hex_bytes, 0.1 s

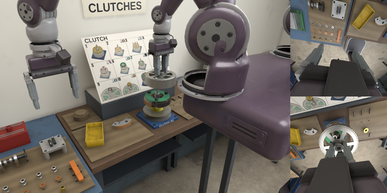R 63 306 861, 0 100 -1, 82 0 58, 30. L -244 263 526, 0 100 0, 82 0 57, 94. Base. Camera 532, 0 44 90, 100 1 0

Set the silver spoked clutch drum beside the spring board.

8058C37F4800800800FF1800800800800800800000800800800
